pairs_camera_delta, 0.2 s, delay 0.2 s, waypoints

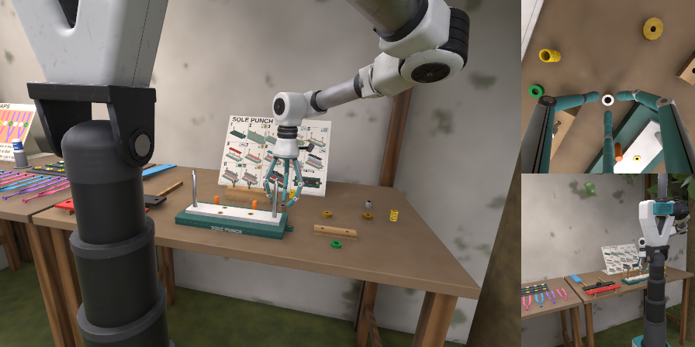R 71 88 818, -3 96 29, -21 27 -94, 33, tips 0 -23 200, 20 11 199, -20 11 200. Base. Camera 351, 4 -96 -29

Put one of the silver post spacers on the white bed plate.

position x=-1 y=+16 z=+5 rotation rx=+0.3 ry=+0.0 rz=+0.1 grip=-1 thumb thumb_x=+0 thumb_y=+0 thumb_z=+0 index index_x=+0 index_y=-1 index_z=-1 middle middle_x=+0 middle_y=+0 middle_z=+0 | base forward=+0 left=+0 turn_left=+0.0
